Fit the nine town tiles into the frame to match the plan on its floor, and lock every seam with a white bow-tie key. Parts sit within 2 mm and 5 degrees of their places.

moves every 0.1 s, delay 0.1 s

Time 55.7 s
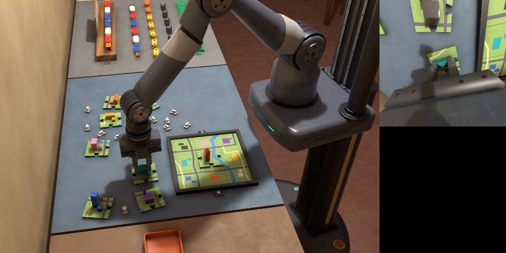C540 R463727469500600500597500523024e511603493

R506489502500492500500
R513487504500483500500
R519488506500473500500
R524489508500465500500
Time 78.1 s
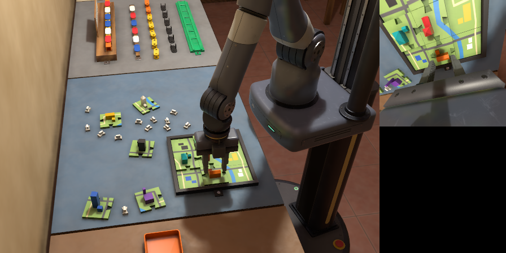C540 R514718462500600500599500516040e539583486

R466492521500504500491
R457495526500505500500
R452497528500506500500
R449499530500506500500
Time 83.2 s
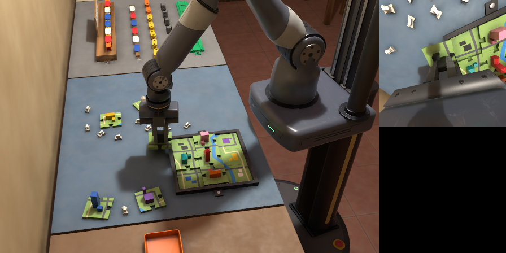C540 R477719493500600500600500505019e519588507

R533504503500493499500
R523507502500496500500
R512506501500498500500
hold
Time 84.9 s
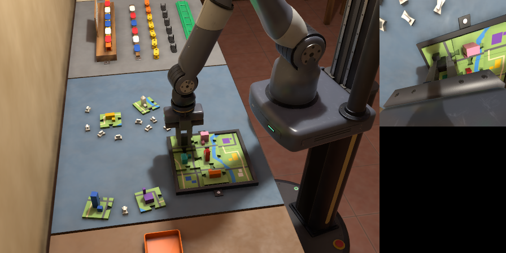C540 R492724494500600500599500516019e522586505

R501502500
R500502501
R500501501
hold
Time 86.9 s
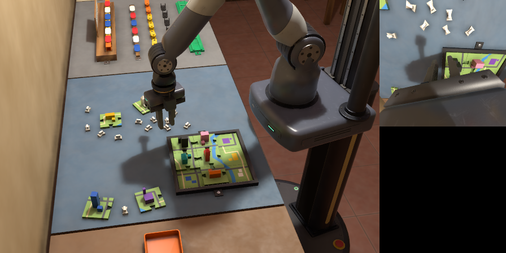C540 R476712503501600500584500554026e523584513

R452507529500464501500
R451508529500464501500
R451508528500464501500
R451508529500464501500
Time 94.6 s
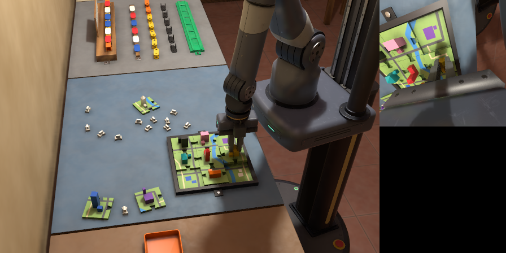C540 R530723486500600500599500516013e538581492

R500503501
R500503501
hold
R500500501
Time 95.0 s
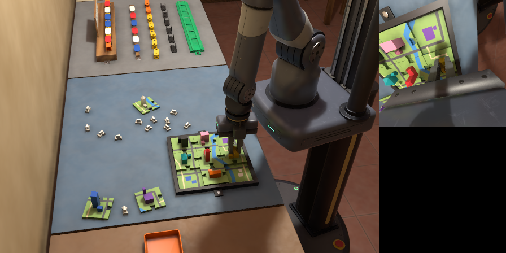C540 R530725486500600500599500516013e536582491

hold
hold
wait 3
R500499500500500500510
hold
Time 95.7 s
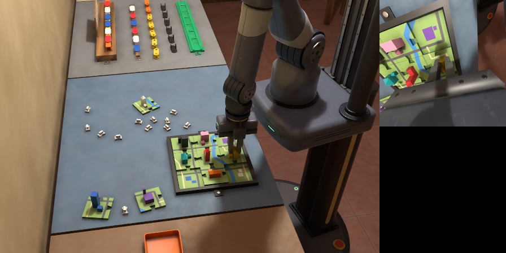C540 R530725486500600500599500516013e536582491

hold
hold
hold
R501494501
R501484501
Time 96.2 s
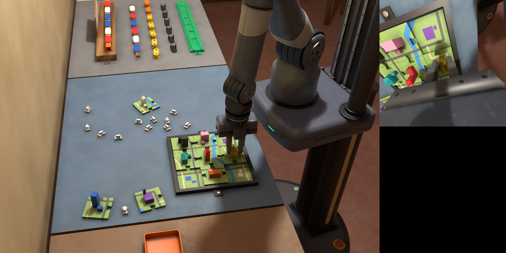C540 R530725486500600500599500516023e537582491

R496478504
R490479509499498500500
R480483518499496500500
R468488529500494500503
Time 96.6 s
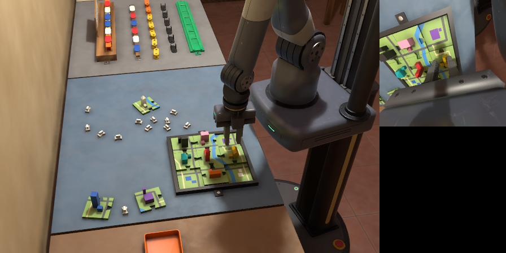C540 R527716488500600499598500518023e543576499

R459493536501493500500
R456496539501492500500
R454497541500491501500
R455499541500491501500
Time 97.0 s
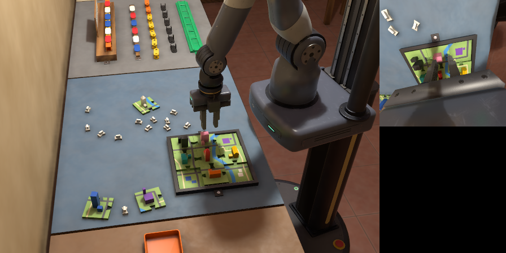C540 R509713504501600500596500529026e538575511

R454500541501491500500
R453501541501491500500
R453502541501491501500
R454503540501491501500
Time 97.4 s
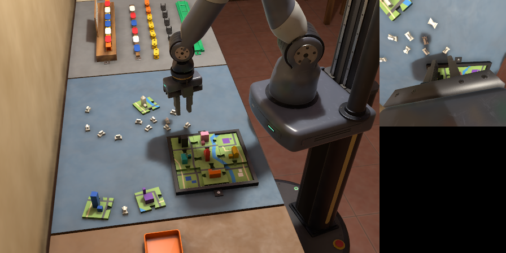C540 R489713521501600499591500542026e529579522

R454503540500492501500
R454503541500492500500
R457503539501492500500
R459503536501492501500
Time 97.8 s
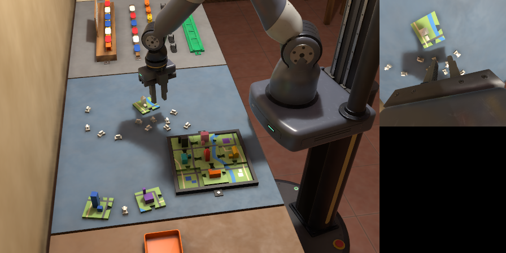C540 R469714539501600499585500553026e519586532

R468503528500494501500
R480504518500496501500
R489503509
R497500503501499500500
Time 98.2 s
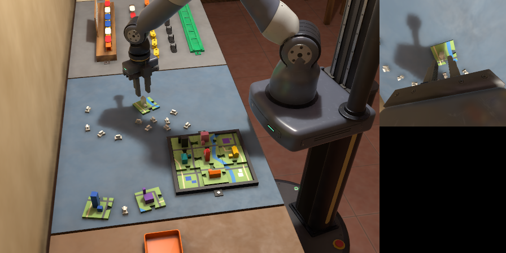C540 R457716549500600499581500559026e512594538

hold
hold
hold
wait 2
R500500500
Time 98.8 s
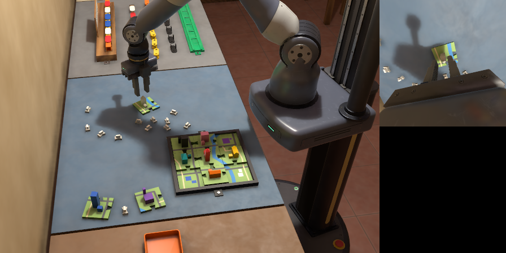C540 R456716550500600500580500560026e511594538

hold
R501504500
R502511499
R502518499
R501521500
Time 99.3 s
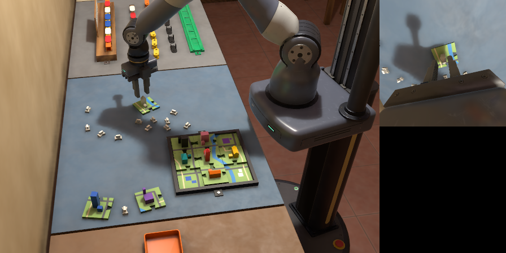C540 R456718550500600500580500560026e510596539

R500518500
R500513500
R501507500
hold
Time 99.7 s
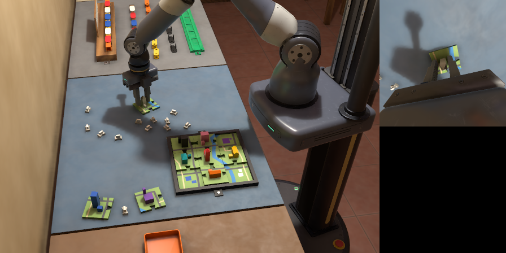C540 R456726549500600500580500560026e506600539

hold
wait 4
R501499499
hold
hold
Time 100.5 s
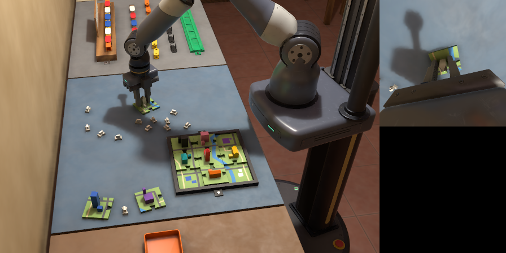C540 R456727549500600500580500560026e506601539

R501500501500500500473
hold
R501499500
hold
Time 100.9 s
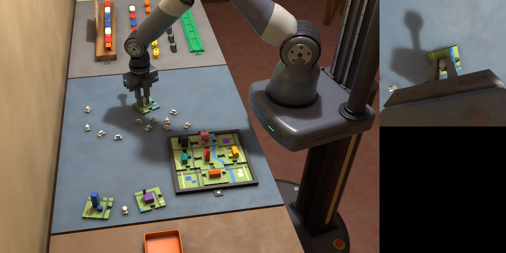C540 R456727549500600500580500560014e506601539

hold
R502495499
R503488498500498500500
R509482490500491500500
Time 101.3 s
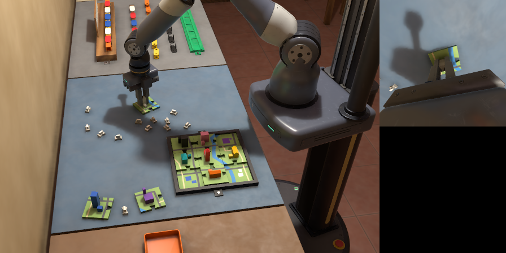C540 R456726549500600500580500560013e506600539

R518480480500482500500
R528481469500473500500
R535482460500466500500
R538484456499462500500
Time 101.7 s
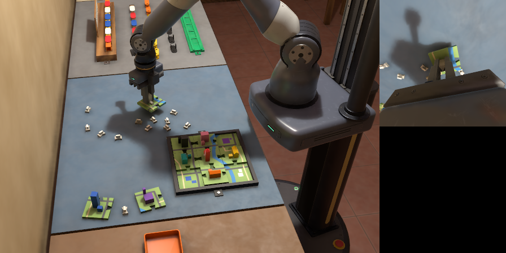C540 R464718541500600500562500578013e513591534

R539485456499461500500
R539487456500460500500
R540488456500460499500
R539489456500461499500
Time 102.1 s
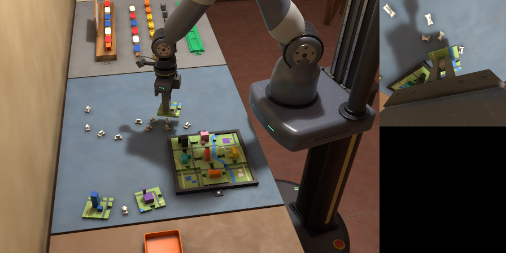C540 R481712522499600500507500600013e525581523

R539489456499461500500
R539491456499461500500
R540492456500461499500
R539494457500462499500
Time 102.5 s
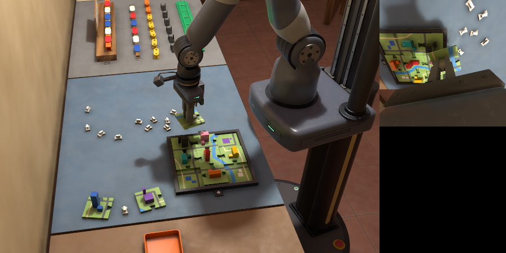C540 R498708502499600500449499586013e537575514

R540496457499461499500
R541500456499460500500
R540503456499460500500
R539509458499462499500
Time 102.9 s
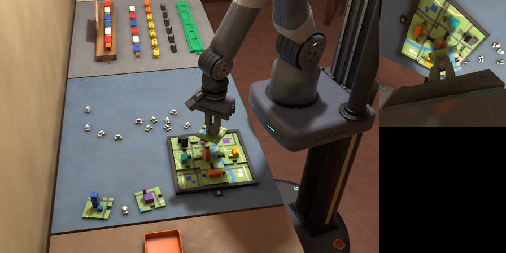C540 R516706483499600501410499543013e548572505

R537515462499465499500
R529521469500472499500
R519524479500481500500
R509524490499491500500
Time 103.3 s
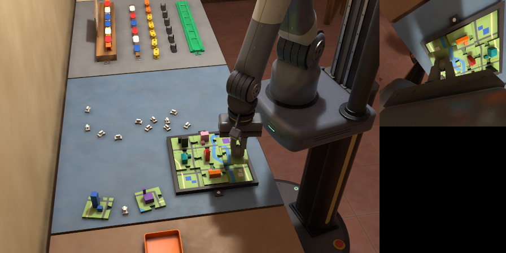C540 R531712467500600501400500492013e551575492

R503522497499497500500
R500515500
R499506500
hold
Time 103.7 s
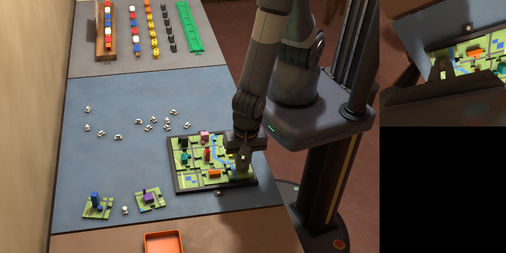C540 R534721464500600500401500484013e547581483

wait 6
R500500501
hold
hold
hold
R500500502
R500501502
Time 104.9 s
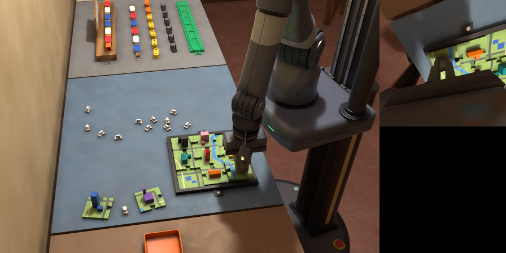C540 R533722464500600500401500484013e547582483

R500503502
R500504501
R500504501
R499504501
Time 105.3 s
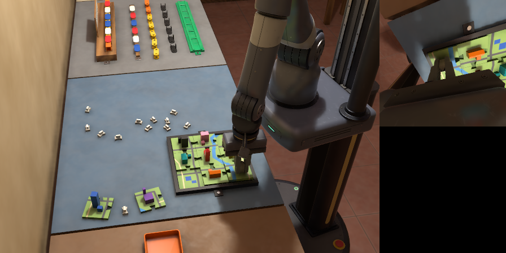C540 R533723465500600500401500484013e546583482

R499504501
R500503501
hold
hold
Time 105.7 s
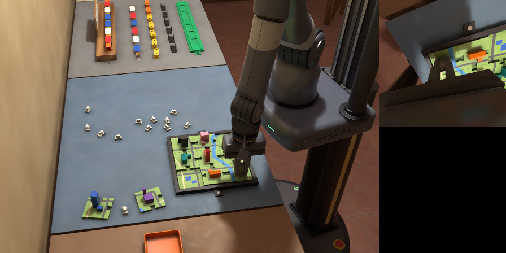C540 R533725465500600500401500484013e545584480

R500500501500500500510
hold
hold
hold
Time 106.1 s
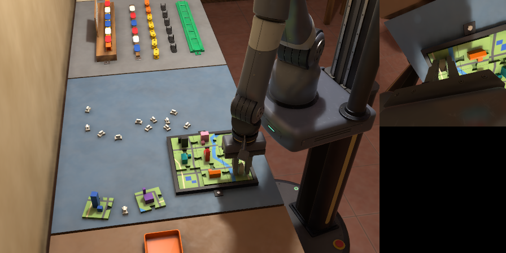C540 R533725465500600500401500484023e544584480

hold
R500495501
R500487501
R500481501
R501479501
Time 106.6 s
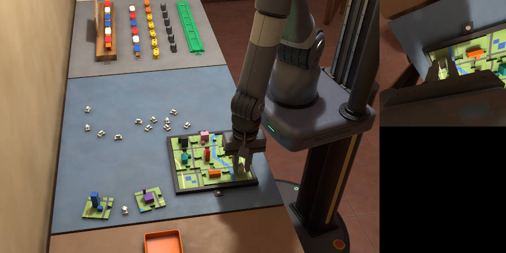C540 R533722465500600500401500484023e546582482

R499480501
R497482500
R487486497
R474489494500502500505
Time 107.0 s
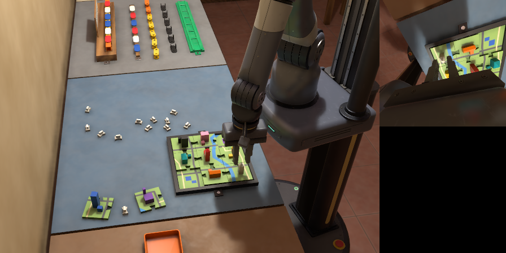C540 R532713464500600500401500484023e551577489

R460493490500503500500
R450496488500503500500
R444498486500504500500
R442499486500504500500
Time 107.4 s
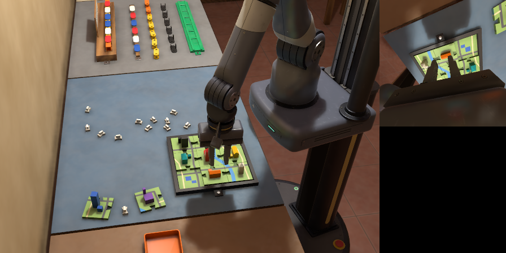C540 R513711459500600500401500488028e545578491

R443500486500504500500
R443500486500504501500
R444501486499504501500
R444501486499504501500
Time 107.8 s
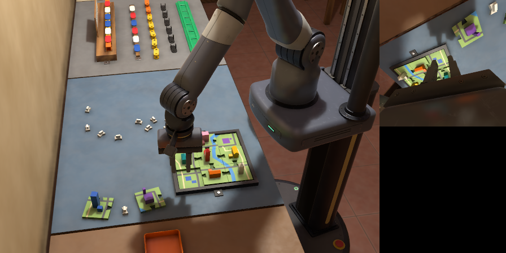C540 R491711453500600500400500494028e532587488

R443501486500504500500
R442501486500504500500
R444502486500504501500
R444502486500504501500
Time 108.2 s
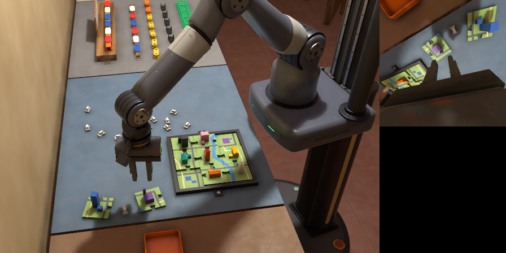C540 R462712446501600500400501501028e519599484

R446502487499504501500
R448502487499503501500
R459502490500503501500
R473503493
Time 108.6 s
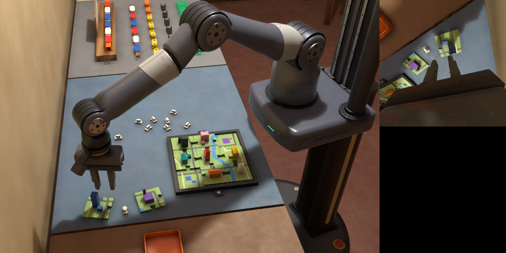C540 R439713440501600500400501506028e506619481

R487501496499501501500
R496500499
hold
hold
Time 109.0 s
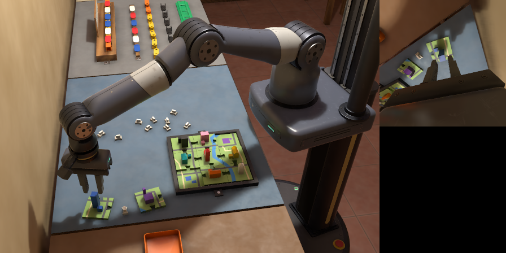C540 R434714438500600500400500508028e503629480

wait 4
R501500501
R501507500
R501516500
R501523500
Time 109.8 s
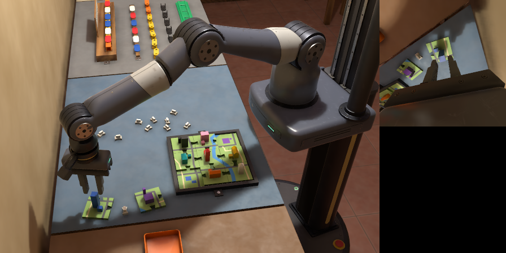C540 R434715438500600500400500508028e502629480

R501524501
R500519501
R500512501
R501505501
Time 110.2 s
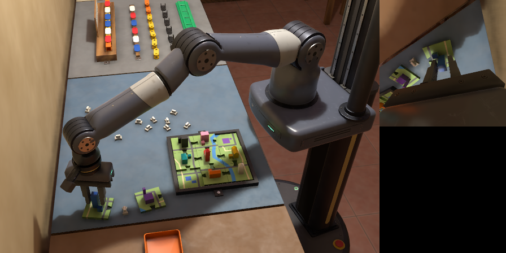C540 R434725438500600500400500508028e501635479

hold
hold
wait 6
R501498501
hold
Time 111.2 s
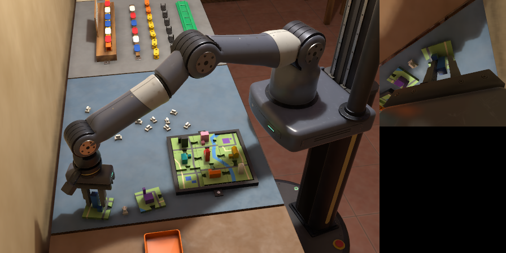C540 R434727438500600500400500508028e501636479

hold
hold
R501499501500500500472
hold
hold
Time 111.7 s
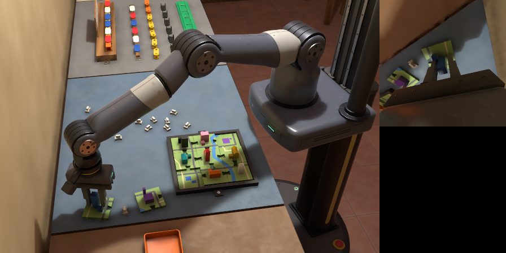C540 R434727438500600500400500508023e501636479

hold
hold
hold
R503493502
R509482504500499500500
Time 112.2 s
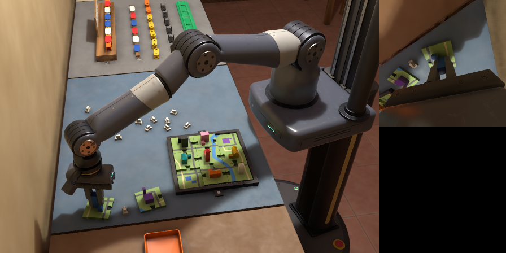C540 R435727438500600500400500508015e501636479

R519474508500498500500
R531474513500497500500
R538478516500496500500
R542483517500495500500
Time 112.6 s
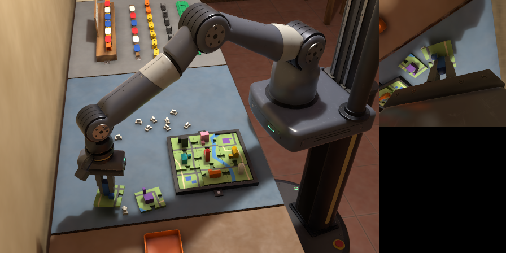C540 R444717442500600500400500504015e506620481

R544488518500495500500
R544491519500495499500
R544495519501495499500
R544499518501495500500
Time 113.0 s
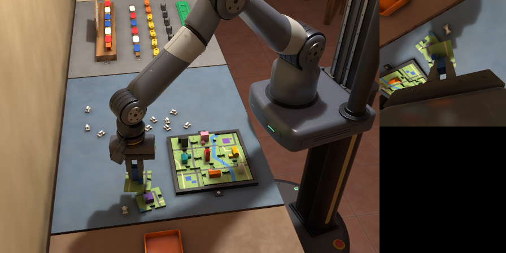C540 R463712450500600500400500496015e517601485

R545502518500495500500
R544505518500495499500
R542510517500495499500
R541515517500496500500
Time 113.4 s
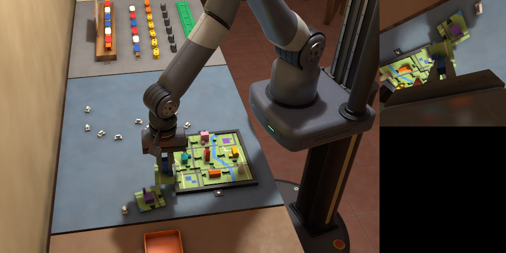C540 R483714457500600500401500488015e525591489

R533516514500497500500
R521515509500497499500
R511511505
hold
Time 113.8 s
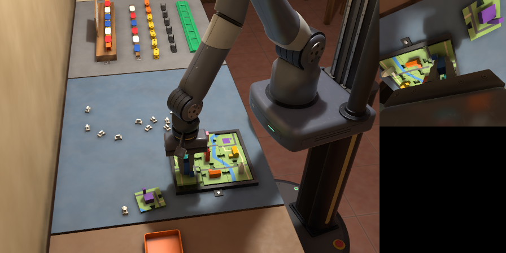C540 R495721462500600500401500483015e528589488

R501500501
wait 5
R501500501
R501501501
R501502501
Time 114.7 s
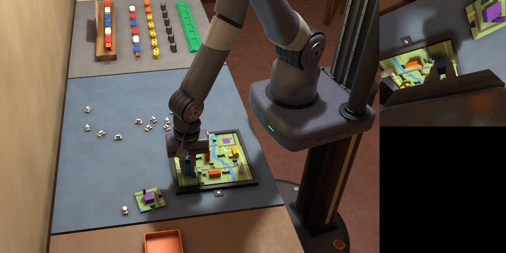C540 R495722462500600500401500483015e528589488

R500503501
R500504501
R501504501
R501503501
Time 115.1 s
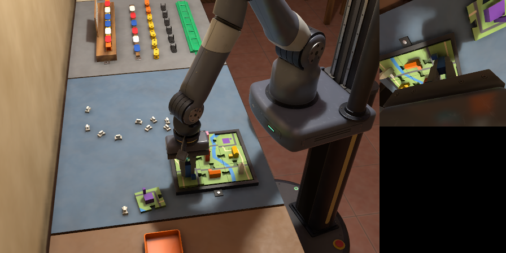C540 R495724462501600500401501483015e527590487

R501503501
hold
hold
R500500501500500500510
